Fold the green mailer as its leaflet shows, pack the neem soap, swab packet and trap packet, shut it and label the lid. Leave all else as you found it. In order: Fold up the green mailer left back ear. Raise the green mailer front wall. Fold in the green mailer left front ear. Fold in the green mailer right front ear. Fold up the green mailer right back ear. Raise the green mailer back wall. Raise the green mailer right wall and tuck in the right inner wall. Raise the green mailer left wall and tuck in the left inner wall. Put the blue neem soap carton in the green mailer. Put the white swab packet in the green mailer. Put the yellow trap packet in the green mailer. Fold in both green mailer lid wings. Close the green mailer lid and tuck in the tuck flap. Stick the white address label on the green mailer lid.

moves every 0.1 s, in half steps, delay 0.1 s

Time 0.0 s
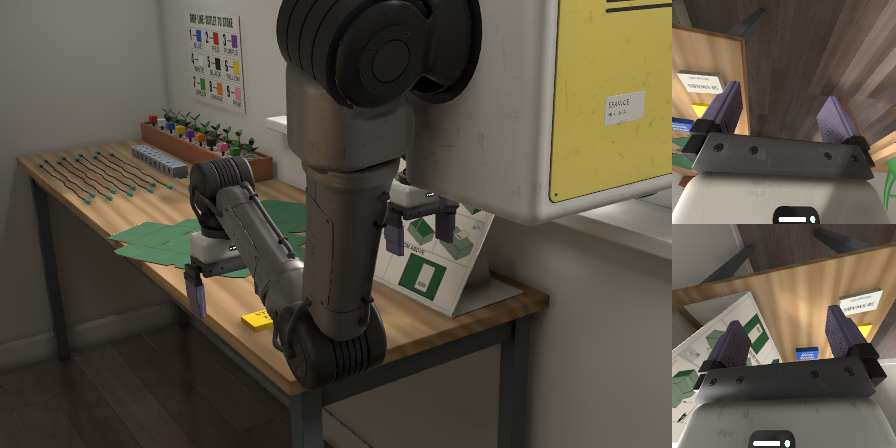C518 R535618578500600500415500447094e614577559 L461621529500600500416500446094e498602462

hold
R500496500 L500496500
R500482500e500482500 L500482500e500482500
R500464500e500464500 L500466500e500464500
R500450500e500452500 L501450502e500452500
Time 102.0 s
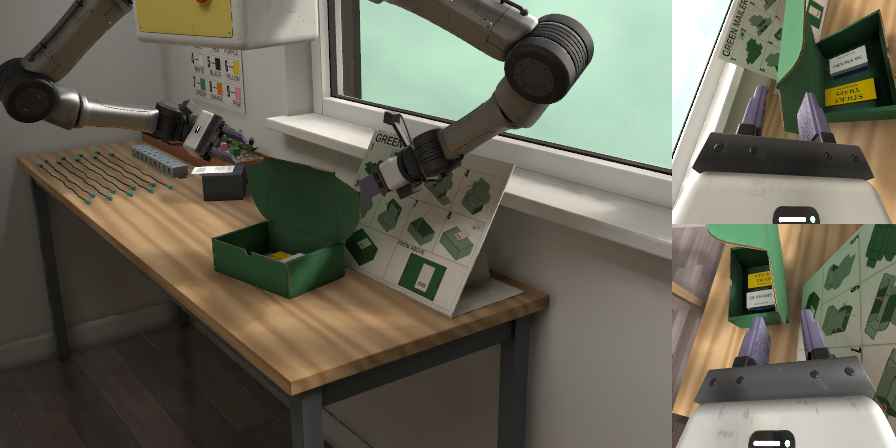C518 R517607635438550561569497572039e578537548 L447599690584535459446564445040e347556665

L489510565442494566500e503488628
L491514553451496556500
R500500500 L498524533464496540500
L506536510482498520500
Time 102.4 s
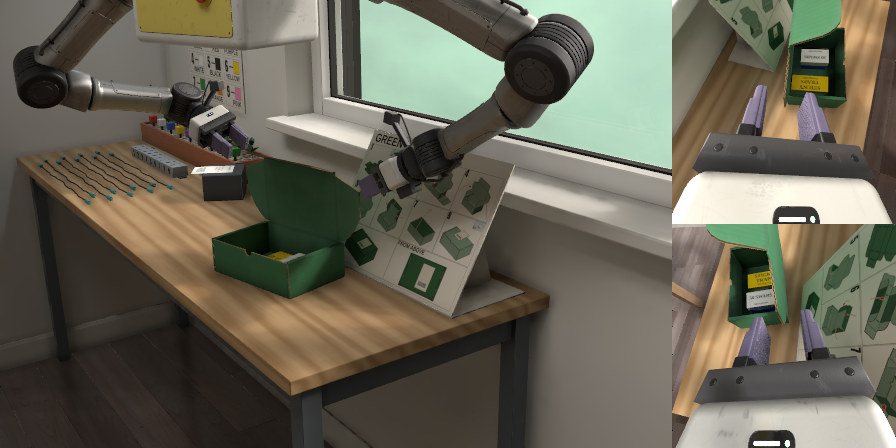C518 R517607635439550561569497572039e578537548 L445601703567550445432511428040e349555687

L509536494494500507500
L508522493498500501500
hold
hold
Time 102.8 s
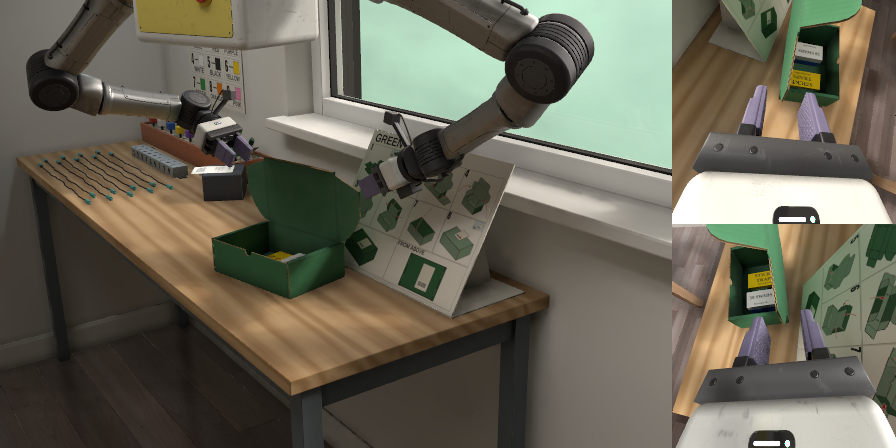C518 R517607635439550561569497572039e578537549 L447607703565550442432504427040e352558688

hold
R483510507502502499500 L507510484502498499500
R466520513503504497500 L516522470503496497500
R457526521503504497500 L524528463503496497500
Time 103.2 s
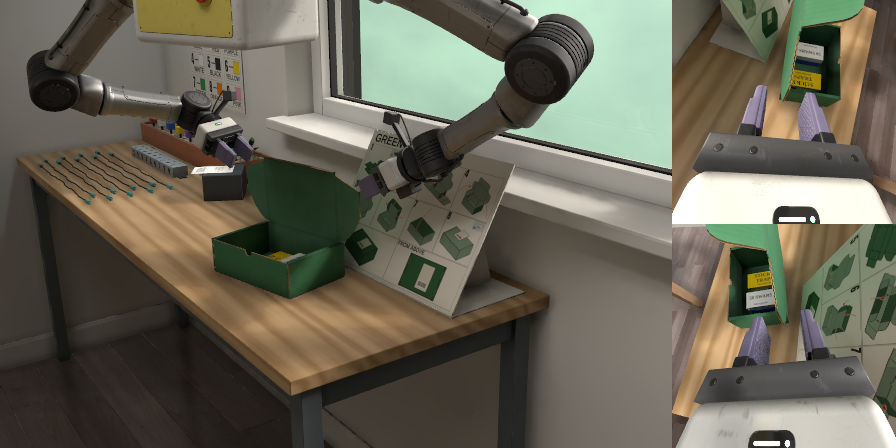C518 R515608636439550562570496572039e578539551 L448608701565550443433505426040e352559685

R463528527503502497460 L530528467503498497460
R469526531 L532524472
R475522525500500500500 L526520479
R486512514 L515512488
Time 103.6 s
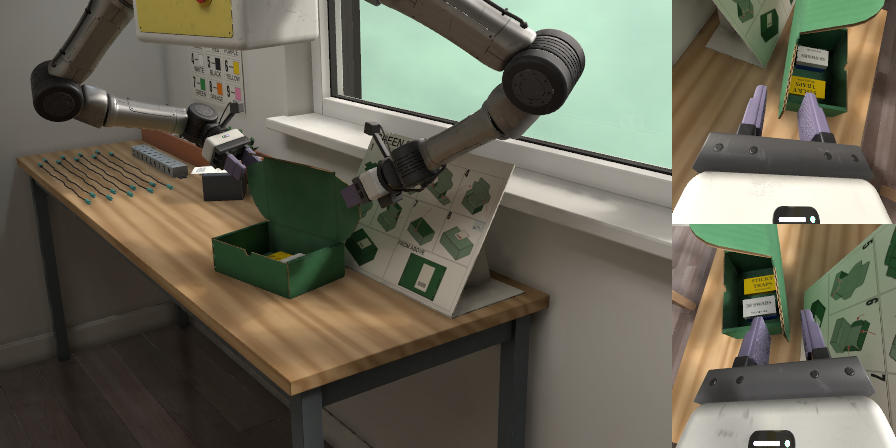C518 R507614641441550564570493571039e579544563 L454614694567550445434507425036e356564681

R495504504 L505504496
hold
R500500500
hold
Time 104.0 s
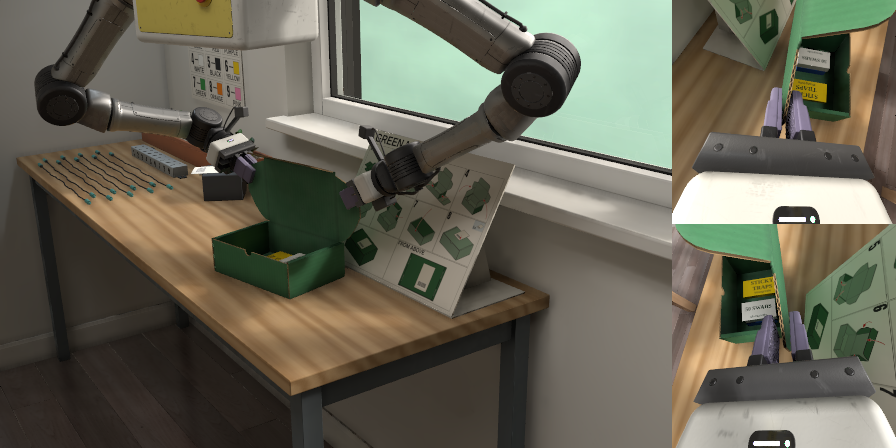C518 R506615642441550563570494571008e580545564 L455615693567550445434507425003e357564681

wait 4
R501500502
hold
hold
hold
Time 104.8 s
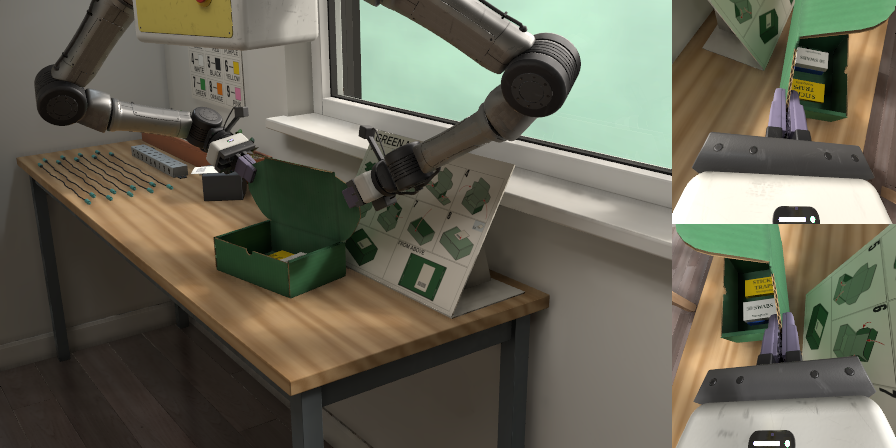C518 R506615643441550563570494571002e580545565 L455615693567550445434507425002e357564681

Le496492512
Le487478539
Le485468562
L500498500e487464570
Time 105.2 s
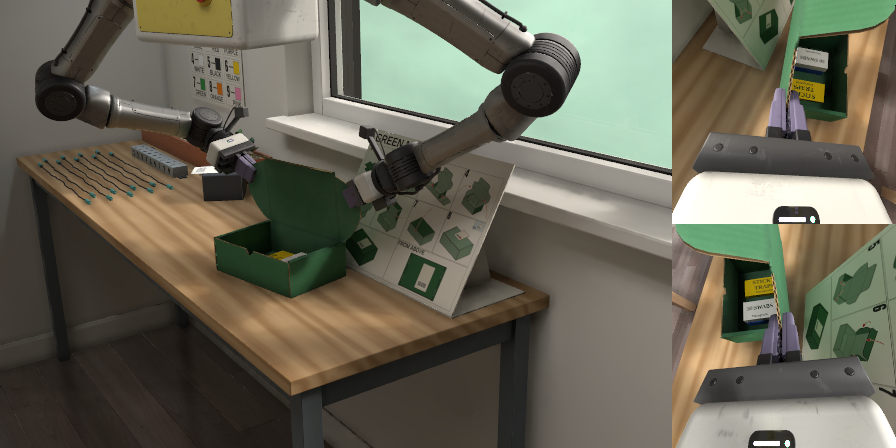C518 R506615643441550563570494571002e580545565 L455615693567550445434507425002e355561688

Le491462570
Le496464566
Le501466564
R498500501500502500500 L500500500500498500500e503468557
